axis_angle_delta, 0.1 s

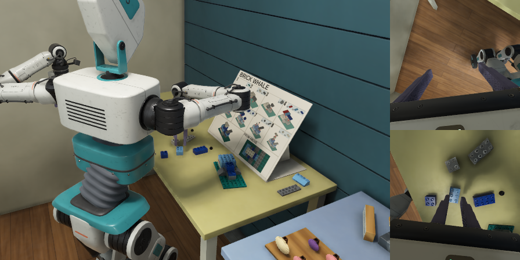R 404 -60 836, 0 0 -100, 55 -83 0, 30. L 220 440 973, 0 0 -100, 0 -100 0, 128. Base. Camera -715 -742 1569, 78 42 -45, 48 -88 1

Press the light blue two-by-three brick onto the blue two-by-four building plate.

right position: 0.6 0.7 -1.7; rotation: 0.00 0.00 -1.00 1.0
left position: 0.0 0.0 0.0
base: 0.0 0.0 0.0
